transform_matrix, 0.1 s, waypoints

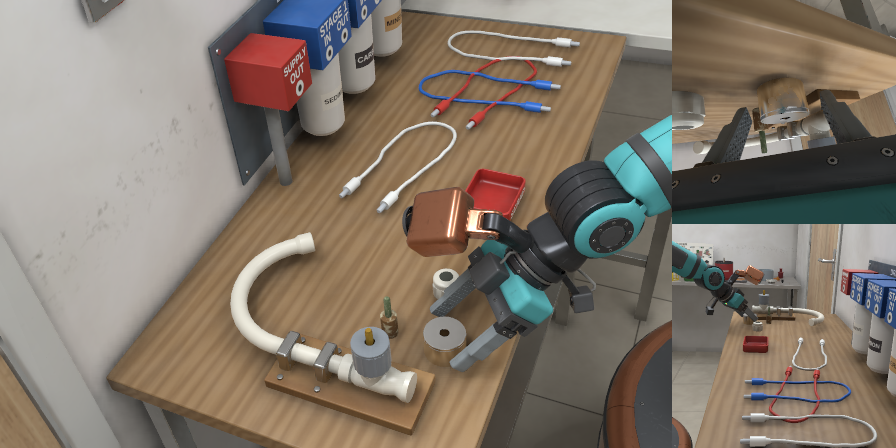R 409 378 30, 49 53 -70, -73 68 0, 76. Camera 104 885 755, 50 -55 -67, -80 -59 -11
matrix: -0.475 -0.734 0.485 0.409 -0.509 0.679 0.529 0.378 -0.718 0.005 -0.696 0.030; gripper: 0.076

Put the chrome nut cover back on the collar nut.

matrix: -0.475 -0.734 0.486 0.416 -0.508 0.679 0.530 0.385 -0.719 0.005 -0.695 0.021
